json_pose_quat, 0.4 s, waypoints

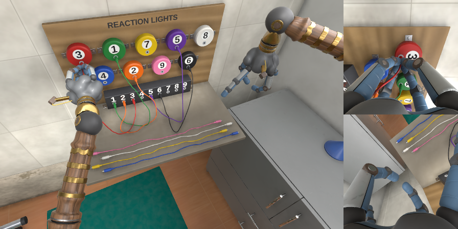R 674 -373 234, 0 0 -100, 98 17 0, 19, tips 0 -20 163, 146 0 157, 0 19 163, -146 0 157. L 914 275 283, 100 -1 0, 0 71 71, 1, tips 0 10 179, 10 0 180, 0 -11 180, -11 0 180. Base. Camera 169 184 821, 60 -24 -77, -34 -94 4
{"right": {"position": [0.674, -0.373, 0.234], "rotation": [0.000, 0.642, 0.766, 0.002], "gripper": 0.019, "thumb": [0.000, -0.020, 0.163], "index": [0.146, 0.000, 0.157], "middle": [0.000, 0.019, 0.163], "ring": [-0.146, 0.000, 0.157]}, "left": {"position": [0.914, 0.275, 0.283], "rotation": [0.655, 0.273, 0.651, 0.270], "gripper": 0.001, "thumb": [0.000, 0.010, 0.179], "index": [0.010, 0.000, 0.180], "middle": [0.000, -0.011, 0.180], "ring": [-0.011, 0.000, 0.180]}, "base": [0.000, 0.000, 0.000]}

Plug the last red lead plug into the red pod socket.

{"right": {"index": [0.146, 0.000, 0.158], "ring": [-0.146, 0.000, 0.158]}, "left": {"position": [0.926, 0.275, 0.286], "gripper": 0.000, "thumb": [0.000, 0.000, 0.174], "index": [-0.004, 0.000, 0.171], "middle": [0.000, 0.004, 0.172], "ring": [0.003, 0.000, 0.172]}, "base": [0.000, 0.000, 0.001]}
